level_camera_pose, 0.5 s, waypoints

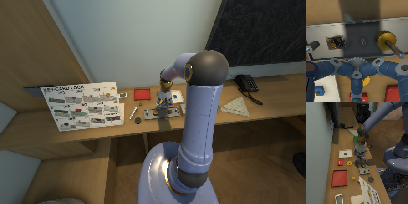R 76 617 476, 1 100 1, -89 0 46, 11, tips 0 -14 132, 12 7 132, -12 6 132. Camera 701, 0 78 63, 100 0 0
R519654369501600501411500546011t500500500i500500500m500500500

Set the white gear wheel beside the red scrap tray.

R502664386501600500426500568000t500503498i496498497m505498497
